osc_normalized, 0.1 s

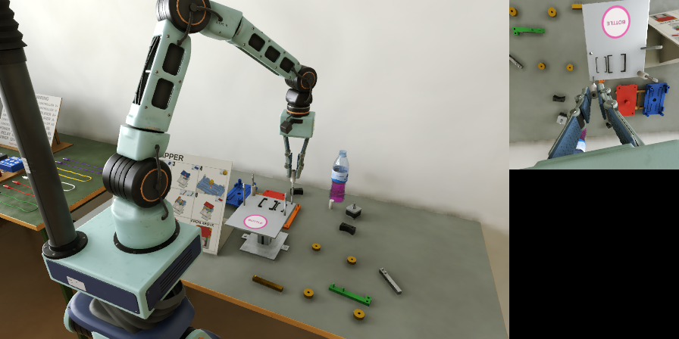R 436 -227 261, 0 1 -100, -17 98 1, 15. Base. Camera -459 -486 743, 81 35 -46, 40 -92 0

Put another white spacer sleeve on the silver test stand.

[-0.004, -0.003, -0.015, 0.000, 0.000, 0.000, 0.90, 0.000, 0.000, 0.000]
